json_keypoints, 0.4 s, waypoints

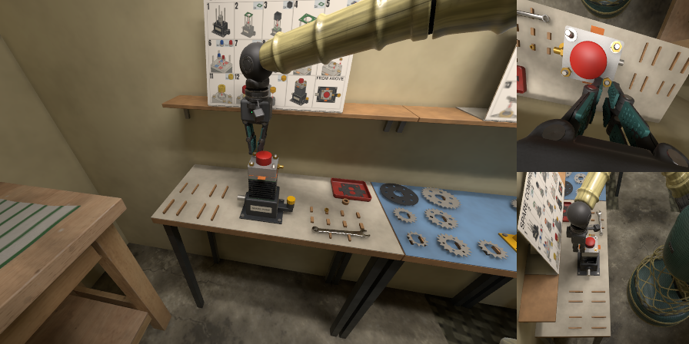R 688 19 223, 0 1 -100, 20 98 1, 13. Camera 138 2 508, 82 2 -57, 2 -100 0
{"arm": {"points": [687.5, 17.5, 343.0, 684.5, 2.7, 222.9, 691.2, 34.8, 223.2]}}

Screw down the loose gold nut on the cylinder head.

{"arm": {"points": [685.3, 32.6, 341.9, 697.4, 13.7, 221.7, 673.5, 54.4, 222.1]}}
